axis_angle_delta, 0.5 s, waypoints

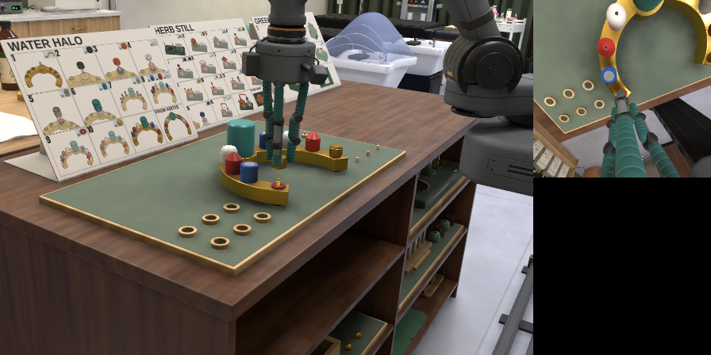R 428 316 110, 0 1 -100, 37 -93 0, 26. Base. Camera -85 1132 426, 52 -78 -35, -83 -56 4

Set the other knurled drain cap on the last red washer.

position: 0.1 0.0 -1.8; rotation: 0.83 -0.19 -0.53 0.4; gripper: 2.2
